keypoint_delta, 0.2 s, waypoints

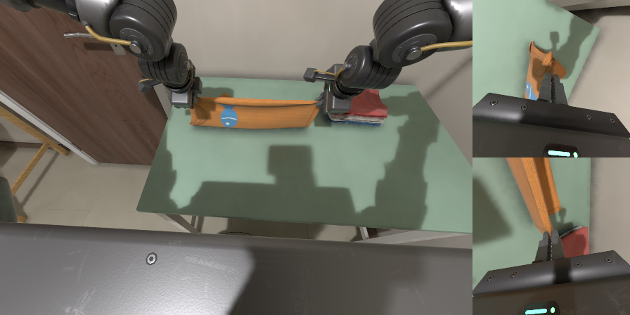R 257 379 425, 3 85 52, 5 -52 85, 4. L -133 379 446, 3 85 52, 5 -52 85, 4. Base. Camera 529, 0 86 51, 100 0 0

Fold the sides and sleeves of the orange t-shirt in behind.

R498523477500503496500498504 L499523477500503496500498504
